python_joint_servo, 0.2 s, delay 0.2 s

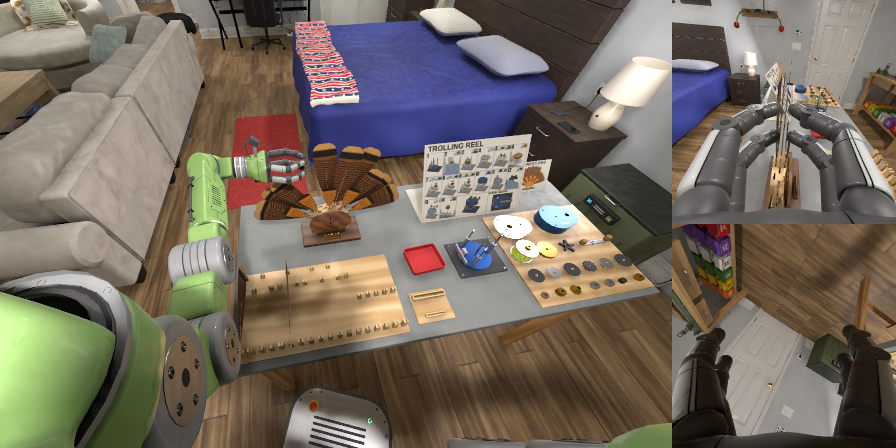R joints 80 -5 59 73 147 106 14, 180 -758 277, 11 -63 -77, 63 64 -44, 126, tips 18 -74 147, 18 74 147, -18 74 147, -18 -74 147. L joints 29 24 46 25 122 -116 46, 663 238 324, 42 -90 -13, -90 -43 5, 8, tips 19 12 146, 18 -12 146, -18 -12 146, -18 12 146. Torso joints 819. Base. Head 12 52. Camera 107 16 803, 60 13 -79, 21 -98 0
right.servo_j([1.401, -0.082, 1.033, 1.272, 2.564, 1.845, 0.237])
right.gripper.move(0.126)
right.move_thumb(0.018, -0.074, 0.147)
right.move_index(0.018, 0.074, 0.147)
right.move_middle(-0.018, 0.074, 0.147)
right.move_ring(-0.018, -0.074, 0.147)
left.servo_j([0.509, 0.410, 0.799, 0.443, 2.127, -2.029, 0.796])
left.gripper.move(0.008)
left.move_thumb(0.019, 0.012, 0.146)
left.move_index(0.018, -0.012, 0.146)
left.move_middle(-0.018, -0.012, 0.146)
left.move_ring(-0.018, 0.012, 0.146)
torso.move(0.819)
base.move(0.000, 0.000, 0.000)
head.move(0.208, 0.906)

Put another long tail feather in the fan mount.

right.servo_j([1.399, -0.083, 1.033, 1.272, 2.562, 1.845, 0.239])
left.servo_j([0.450, 0.053, 1.111, 0.664, 1.834, -1.867, 1.062])
left.gripper.move(0.010)
left.move_thumb(0.019, 0.013, 0.147)
left.move_index(0.018, -0.013, 0.147)
left.move_middle(-0.018, -0.013, 0.146)
left.move_ring(-0.018, 0.013, 0.146)
head.move(0.207, 0.906)
